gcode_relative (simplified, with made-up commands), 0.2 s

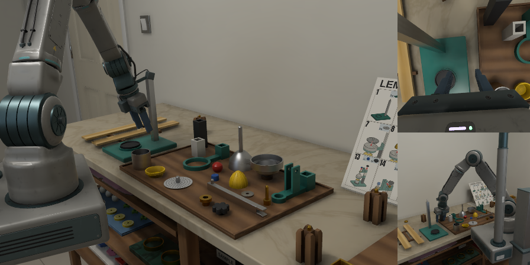R 385 387 101, 30 9 -95, 27 -96 0, 52. Camera 77 -929 486, 34 89 -30, 93 -37 -6

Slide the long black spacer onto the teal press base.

G91 G1 X38.2 Y-16.5 Z16.5 A2.1 B-7.2 C-0.2 S51.7
